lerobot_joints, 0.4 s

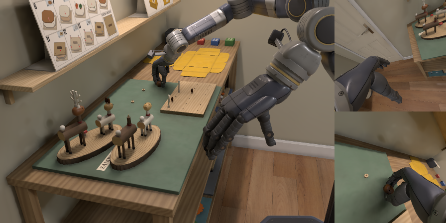R joints 52 82 -111 72 46 -65 95, 582 -429 30, 2 -3 -100, 56 -83 3, 22, tips 15 27 124, 24 64 125, 6 63 125, -10 40 64, -21 39 57. L joints 85 57 -47 123 60 -106 18, 374 380 234, 0 0 -100, -99 -17 0, 96, tips 15 12 123, 21 -106 124, 4 -106 125, -13 -107 122, -28 -104 102. Torso joints 561. Base. Camera 475 897 565, 5 -89 -45, -100 -4 -3
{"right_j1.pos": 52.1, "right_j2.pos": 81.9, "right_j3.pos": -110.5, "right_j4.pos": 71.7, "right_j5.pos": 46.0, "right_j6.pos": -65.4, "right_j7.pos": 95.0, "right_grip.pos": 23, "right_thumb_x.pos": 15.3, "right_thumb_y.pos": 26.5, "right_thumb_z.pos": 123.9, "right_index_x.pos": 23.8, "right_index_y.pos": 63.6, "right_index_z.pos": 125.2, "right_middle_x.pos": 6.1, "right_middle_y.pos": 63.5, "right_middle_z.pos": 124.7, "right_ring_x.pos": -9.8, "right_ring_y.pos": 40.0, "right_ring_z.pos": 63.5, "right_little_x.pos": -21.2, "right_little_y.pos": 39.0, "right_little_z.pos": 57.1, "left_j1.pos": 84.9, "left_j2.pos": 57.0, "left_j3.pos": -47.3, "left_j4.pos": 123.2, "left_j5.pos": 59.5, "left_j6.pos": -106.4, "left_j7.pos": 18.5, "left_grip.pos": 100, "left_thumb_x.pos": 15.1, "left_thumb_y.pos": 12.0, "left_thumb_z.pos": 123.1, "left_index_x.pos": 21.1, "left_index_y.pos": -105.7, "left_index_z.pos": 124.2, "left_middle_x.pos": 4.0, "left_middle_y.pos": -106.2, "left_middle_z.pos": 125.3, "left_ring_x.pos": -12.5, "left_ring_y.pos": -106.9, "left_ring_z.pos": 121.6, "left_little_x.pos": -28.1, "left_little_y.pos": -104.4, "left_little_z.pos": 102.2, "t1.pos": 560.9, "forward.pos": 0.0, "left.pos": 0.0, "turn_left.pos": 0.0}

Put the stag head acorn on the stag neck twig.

{"right_j1.pos": 53.5, "right_j2.pos": 87.7, "right_j3.pos": -107.2, "right_j4.pos": 75.7, "right_j5.pos": 51.1, "right_j6.pos": -69.2, "right_j7.pos": 92.1, "right_grip.pos": 8, "right_thumb_x.pos": 16.1, "right_thumb_y.pos": 36.6, "right_thumb_z.pos": 121.3, "right_index_x.pos": 22.8, "right_index_y.pos": 57.2, "right_index_z.pos": 123.5, "right_middle_x.pos": 6.0, "right_middle_y.pos": 58.4, "right_middle_z.pos": 123.0, "right_ring_x.pos": -9.8, "right_ring_y.pos": 40.0, "right_ring_z.pos": 59.9, "right_little_x.pos": -20.5, "right_little_y.pos": 39.7, "right_little_z.pos": 54.0, "left_j1.pos": 84.9, "left_j2.pos": 57.1, "left_j3.pos": -47.2, "left_j4.pos": 123.2, "left_j5.pos": 59.7, "left_j6.pos": -106.5, "left_j7.pos": 18.5, "left_grip.pos": 100, "left_thumb_x.pos": 15.1, "left_thumb_y.pos": 12.0, "left_thumb_z.pos": 123.1, "left_index_x.pos": 21.1, "left_index_y.pos": -105.7, "left_index_z.pos": 124.2, "left_middle_x.pos": 4.0, "left_middle_y.pos": -106.2, "left_middle_z.pos": 125.3, "left_ring_x.pos": -12.5, "left_ring_y.pos": -106.9, "left_ring_z.pos": 121.6, "left_little_x.pos": -28.1, "left_little_y.pos": -104.4, "left_little_z.pos": 102.2, "t1.pos": 560.3, "forward.pos": 0.0, "left.pos": 0.2, "turn_left.pos": 0.0}
